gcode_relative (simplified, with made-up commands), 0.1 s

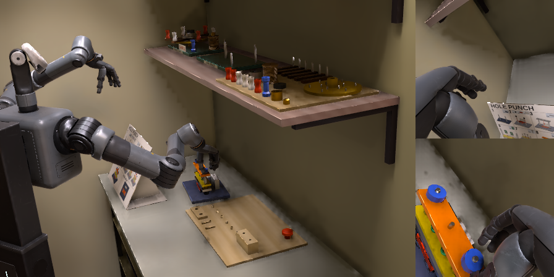R 637 -338 957, 0 1 -100, 96 -29 0, 38, tips 15 20 123, 26 74 125, 6 74 125, -13 40 67. L 555 85 1313, 0 0 -100, -100 0 0, 96, tips 17 13 122, 29 -106 123, 6 -107 125, -18 -107 121. Base. Camera -1044 -1361 1779, 81 49 -33, 49 -87 -7

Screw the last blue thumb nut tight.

T1 G91 G1 X0.0 Y1.4 Z0.1 A0.0 B0.0 C0.0 S39.5
T1 M100 (thumb) 0.0 -1.0 0.0
T2 G91 G1 X-0.1 Y0.6 Z0.1
